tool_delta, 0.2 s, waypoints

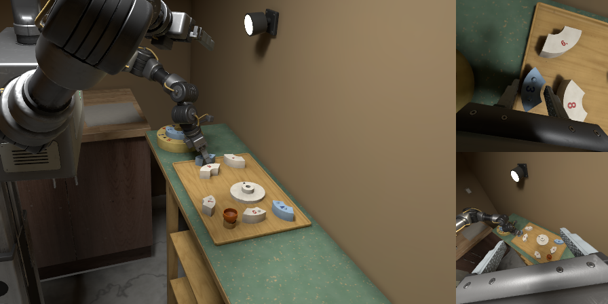R -82 213 943, 39 50 77, 91 -7 -42, 110. L -42 760 1409, 40 90 16, 38 0 -93, 51. Base. Camera 797, 3 46 89, 100 -6 0

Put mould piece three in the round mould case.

R500500500 L501500500500500500478 B500500500
